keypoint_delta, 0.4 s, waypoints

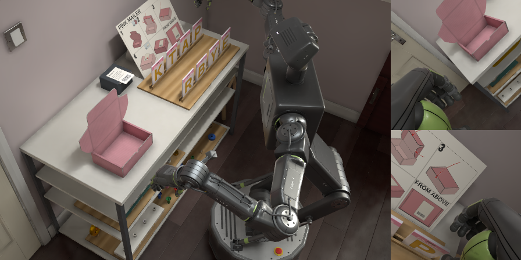R 80 1216 1936, -1 100 -1, -87 0 49, 36, tips 15 21 124, 21 72 125, 4 72 125, -12 73 122, -27 75 109. L -37 1160 778, 0 100 0, 75 0 -66, 39, tips 15 -20 124, 21 -74 125, 4 -74 126, -12 -75 122, -27 -77 109. Base. Camera 2221, 3 75 66, 100 -4 0

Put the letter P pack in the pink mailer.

R477560515496499499504500495t501500500i500500501m500500500r500500500l500499500 L499500501503500497496501503t500500500i500500499m500500500r500500500l500500500 B500500500
